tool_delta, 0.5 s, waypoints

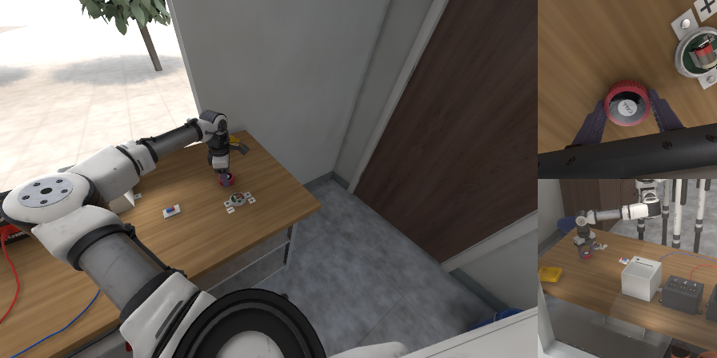R -162 476 491, 1 100 -1, 14 -1 -99, 57. Base. Camera 496, 0 70 71, 100 0 0

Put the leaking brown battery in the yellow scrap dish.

R500500490500500500517 B499500500
